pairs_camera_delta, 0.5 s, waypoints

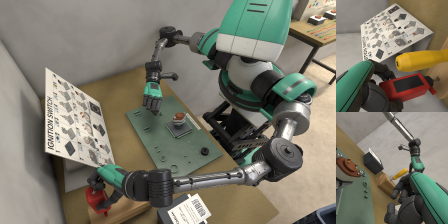R -63 13 842, -19 96 21, 23 25 -94, 2, tips 17 34 107, 18 59 108, 6 43 74, -10 40 66, -21 39 59. L -188 224 536, -69 68 24, 45 66 -60, 40, tips 15 -18 125, 24 -73 126, 6 -73 125, -10 -40 67, -21 -39 60. Base. Camera 745, 0 -67 -74

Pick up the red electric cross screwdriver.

R: position x=+0 y=+0 z=+0 grip=-1 thumb thumb_x=+0 thumb_y=+0 thumb_z=+0 index index_x=+0 index_y=+0 index_z=+0 middle middle_x=+0 middle_y=+0 middle_z=+0 ring ring_x=+0 ring_y=+0 ring_z=+0 little little_x=+0 little_y=+0 little_z=+0 | L: position x=+0 y=+0 z=+0 grip=-19 thumb thumb_x=+3 thumb_y=-38 thumb_z=-13 index index_x=-2 index_y=+20 index_z=-5 middle middle_x=-1 middle_y=+19 middle_z=-7 ring ring_x=+0 ring_y=+0 ring_z=-7 little little_x=+0 little_y=+0 little_z=-5 | base forward=+0 left=+0 turn_left=+0.0
